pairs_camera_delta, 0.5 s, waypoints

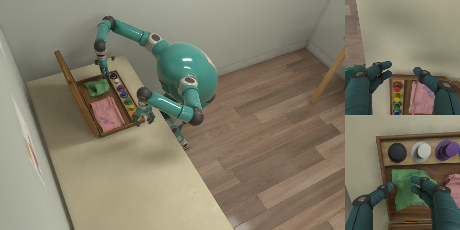R -450 -267 2057, -7 62 78, 47 71 -52, 35, tips 0 -27 146, 12 26 147, -12 25 147. L -159 43 1744, -7 62 78, -89 32 -33, 45, tips 0 32 145, 12 -31 146, -12 -31 147. Base. Camera 1554, 8 -62 -78

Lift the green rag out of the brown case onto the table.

R: position x=-1 y=+31 z=+42 rotation rx=-1.1 ry=+0.3 rz=-0.4 grip=-7 thumb thumb_x=+0 thumb_y=+3 thumb_z=+0 index index_x=+0 index_y=-2 index_z=+0 middle middle_x=+0 middle_y=-2 middle_z=+0 | L: position x=+0 y=+0 z=+0 grip=+1 thumb thumb_x=+0 thumb_y=+0 thumb_z=+0 index index_x=+0 index_y=-1 index_z=+0 middle middle_x=+0 middle_y=+0 middle_z=+0 | base forward=+0 left=+0 turn_left=+0.0
